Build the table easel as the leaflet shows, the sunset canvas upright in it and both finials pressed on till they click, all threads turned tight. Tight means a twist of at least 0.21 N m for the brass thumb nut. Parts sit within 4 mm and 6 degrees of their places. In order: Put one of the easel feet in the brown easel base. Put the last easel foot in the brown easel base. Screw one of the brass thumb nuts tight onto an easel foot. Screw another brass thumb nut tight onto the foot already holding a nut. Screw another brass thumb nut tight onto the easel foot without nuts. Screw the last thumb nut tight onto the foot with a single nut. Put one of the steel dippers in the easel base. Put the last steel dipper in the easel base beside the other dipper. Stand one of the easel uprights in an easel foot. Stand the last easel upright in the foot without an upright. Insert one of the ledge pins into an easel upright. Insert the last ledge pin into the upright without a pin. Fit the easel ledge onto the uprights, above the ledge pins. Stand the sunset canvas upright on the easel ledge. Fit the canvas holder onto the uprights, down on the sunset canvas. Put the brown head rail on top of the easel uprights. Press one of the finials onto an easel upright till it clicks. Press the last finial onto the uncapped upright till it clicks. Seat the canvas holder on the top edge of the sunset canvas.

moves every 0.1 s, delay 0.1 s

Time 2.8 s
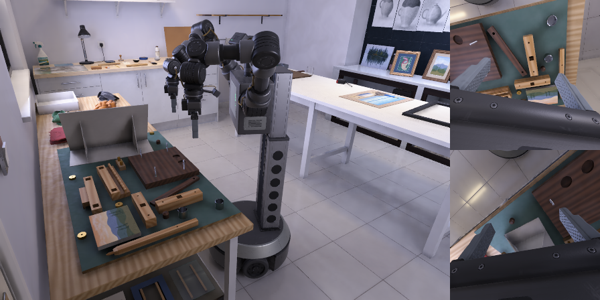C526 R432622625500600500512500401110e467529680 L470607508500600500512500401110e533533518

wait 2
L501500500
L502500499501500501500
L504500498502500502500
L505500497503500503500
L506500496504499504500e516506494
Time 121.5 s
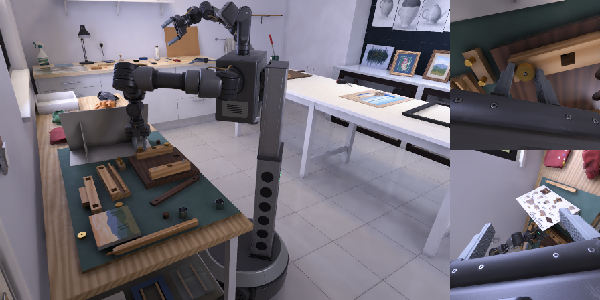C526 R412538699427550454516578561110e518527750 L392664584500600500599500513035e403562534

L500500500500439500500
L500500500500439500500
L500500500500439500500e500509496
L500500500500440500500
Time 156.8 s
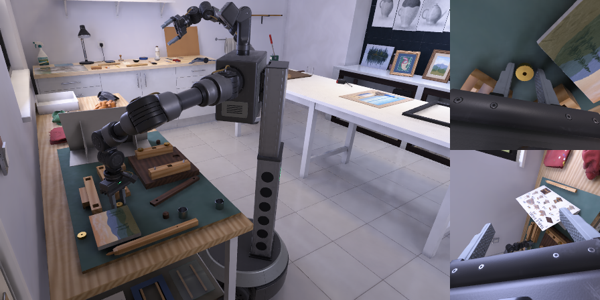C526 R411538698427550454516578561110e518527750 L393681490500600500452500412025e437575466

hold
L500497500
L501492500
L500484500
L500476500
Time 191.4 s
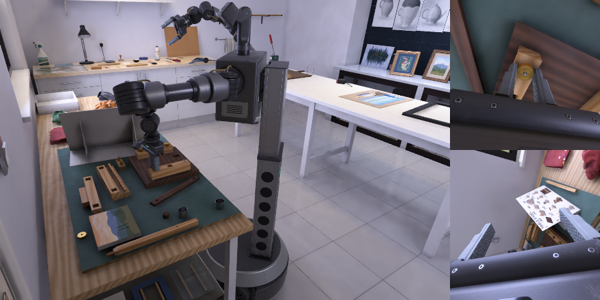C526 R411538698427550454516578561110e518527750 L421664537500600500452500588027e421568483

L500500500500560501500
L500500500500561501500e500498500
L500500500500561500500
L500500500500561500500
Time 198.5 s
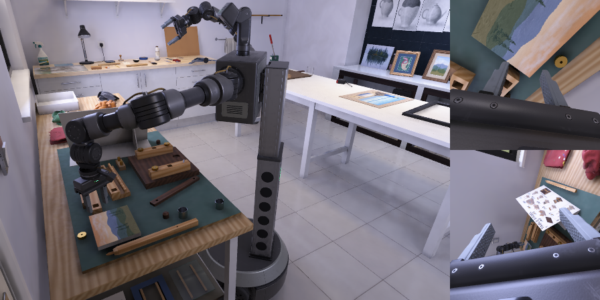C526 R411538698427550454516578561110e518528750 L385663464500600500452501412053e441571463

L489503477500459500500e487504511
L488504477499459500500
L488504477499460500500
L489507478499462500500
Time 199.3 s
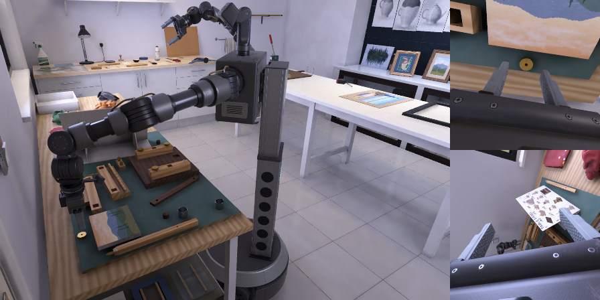C526 R411538698427550454516578561110e518528750 L377669447500600500547500412053e428580475

L499518498e494514510
L499509499e500505503
Le500502502
hold
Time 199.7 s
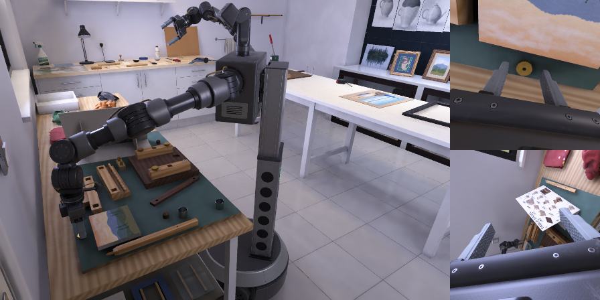C526 R411538698427550454516578561110e518528750 L376676446500600500552500414053e425586481

hold
L500502500
L499505500
L499509500
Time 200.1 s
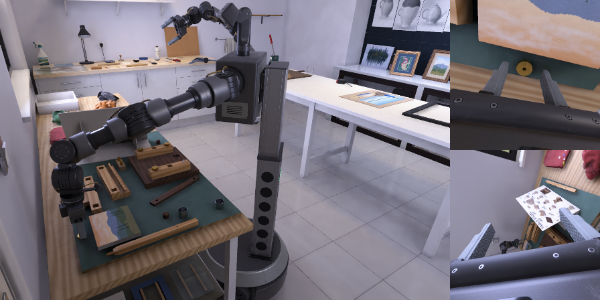C526 R411538698427550454516578561110e518528750 L376676446500600500552500414053e424587481

L499511499
L499510499
L499508500
L500504500
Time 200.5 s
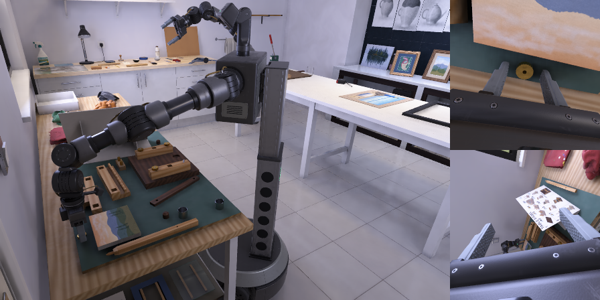C526 R411538698427550454516578561110e518528750 L376680446500600500552500414053e423591485

hold
hold
L500500500499500501460
L500500500499500501460
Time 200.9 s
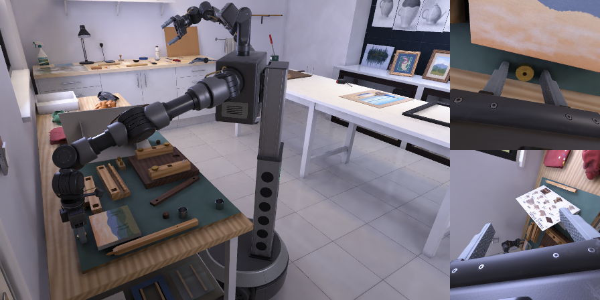C526 R412538698427550454516578561110e518528750 L376681446500600500552500414053e423591484

L500500500500500500460
L501500500500499500460
L500500500500500500469
L500500500500500500500
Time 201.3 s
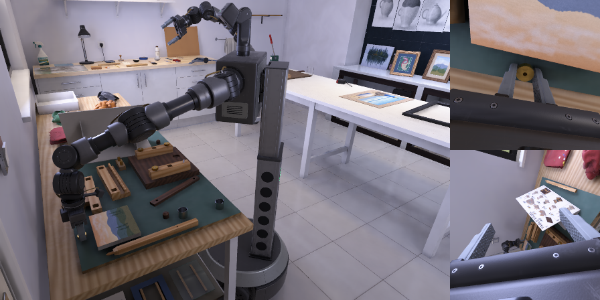C526 R411538698427550454516578561110e518528750 L376681446500600499552500415026e424591484

L500499500
L500495500
L500488500
L500479500
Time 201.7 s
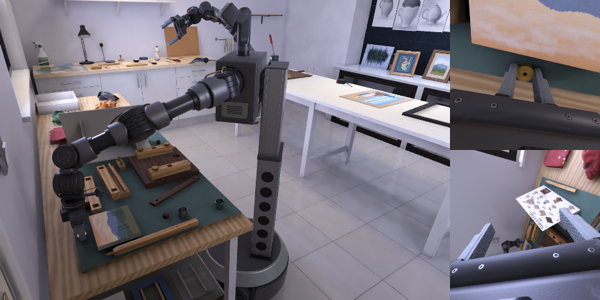C526 R411538698427550454516578561110e518528750 L376681446500600500552500414026e423591484

L501473500
L501475500
L501481500
L500490500
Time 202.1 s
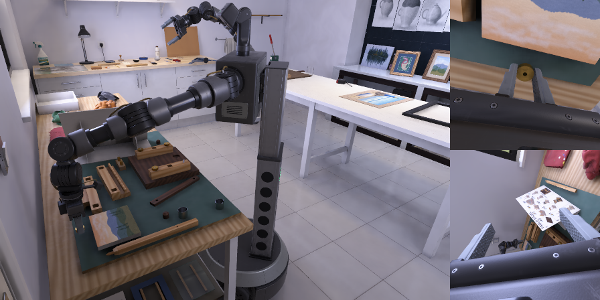C526 R412538698427550454516578561110e518528750 L376671446499600500552500414026e426583479

hold
hold
L500500501
hold
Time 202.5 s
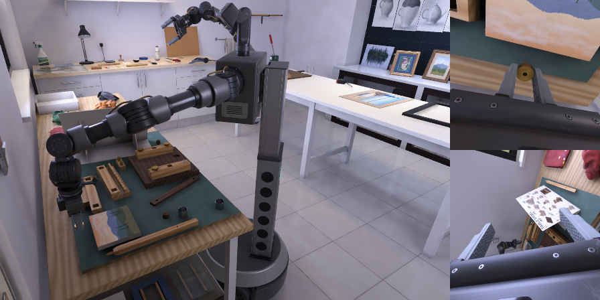C526 R411538698427550454516578561110e518528750 L376670446500600500552500414026e425582479

hold
hold
L500491500500505500500
L500481501500511500500
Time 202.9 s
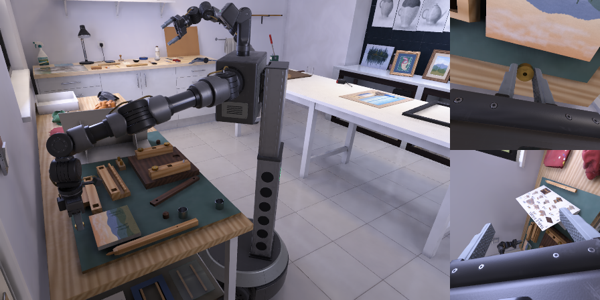C526 R411538698427550454516578561110e518528750 L376670446500600500552500414026e426582479

L503470506500521500500
L507466514500529500500
L514470527500535500500
Re500500500 L519480539500537500500e532477470
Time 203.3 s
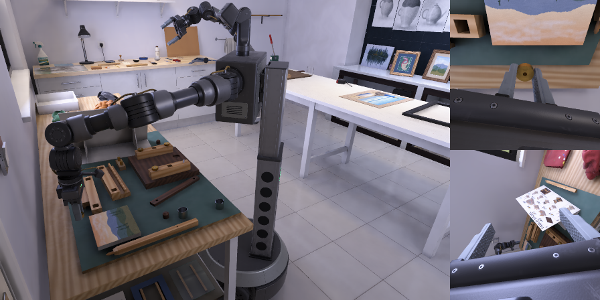C526 R411538698427550454516578561110e518528750 L377659449500600499525500403026e431574472

L524491550500538499500e529484476
L527498557501538499500e524490481
L528500561501539499500
L529500562501539499500
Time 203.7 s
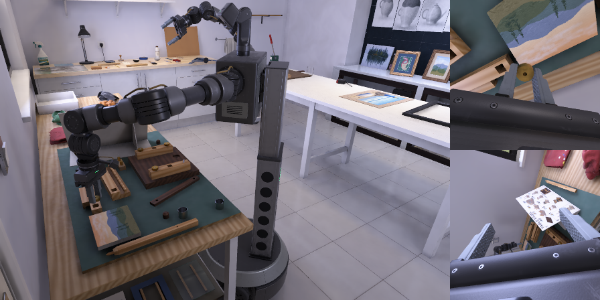C526 R411538698427550454516578561110e518528750 L387656471499600499469499405026e444568461

L529500561501539499500
L529502561501539499500
L528507559501539499500
L527512558501539499500e486500510
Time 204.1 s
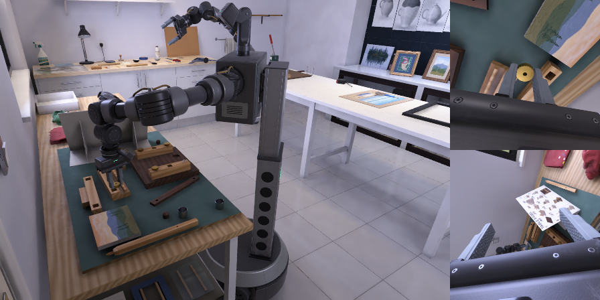C526 R412538698427550454516578561110e518528750 L398656493499600499427499432026e444568461

L526518555500538499500e480501514
L524522551500536499500e476504518
L519521539501528499500e481507515
L513515528501520500500
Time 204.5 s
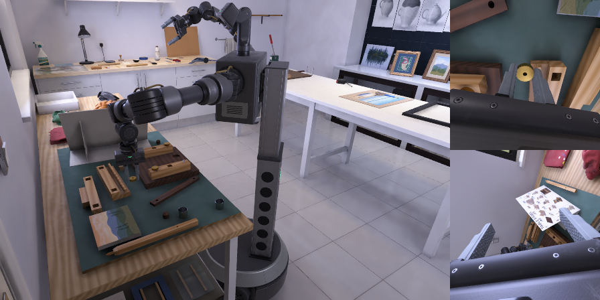C526 R411538699427550454516578561110e518528750 L406663512500600499404500472026e436569467

L507508515501511500500
L503503506
hold
hold
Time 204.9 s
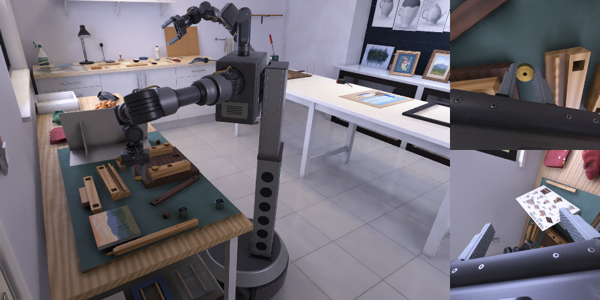C526 R411538698427550454516578561110e518528750 L408666516500600500402500482026e435570468

hold
R500499500 L500498500
R500494500e500493500 L500494500e499493501
R500486500e500486500 L500487500e499486501
R501478500e500479500 L500479500e499479500
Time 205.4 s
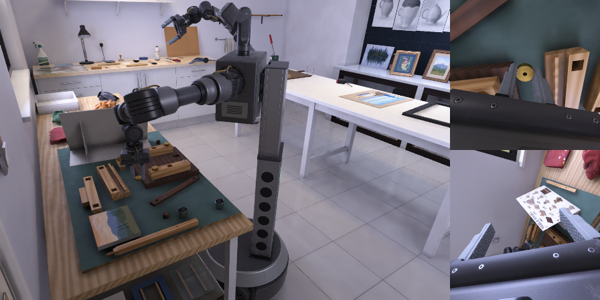C526 R411536698427550454516578561110e518525750 L408663516500600500402500482026e435568468

R501473500e500475499 L501472500e501476499
R501472500e500474499 L501471500e501474499
R500472500e499474499 L500472500e500475500
R500475500e500476500 L500475500e500476500
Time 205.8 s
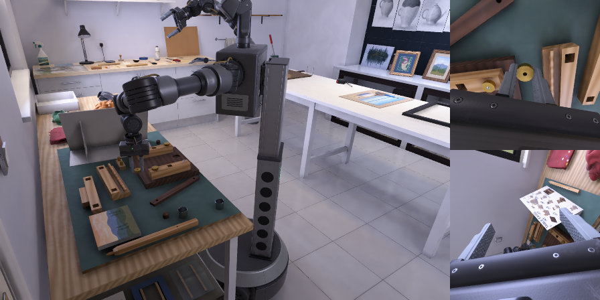C526 R412526698427550454516578561110e518516749 L408653516500600500402500482026e435558468

R500476500e500476500 L500476500e500476500
R500477500e500477500 L501477500e499477501
R500477500e500477500 L500478500e499477501
R501477500e500477500 L500477500e499477501
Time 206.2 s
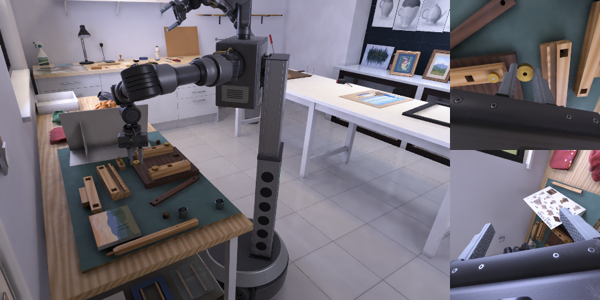C526 R411516698427550454516578561110e518507749 L408644516500600500402500482026e435549468

R501478500e500477500 L500477500e500477500
R500477500e500477500 L500476500e500477500
R500478500e500478500 L500478500e500478500
R500482500e500480501 L500482500e499480501
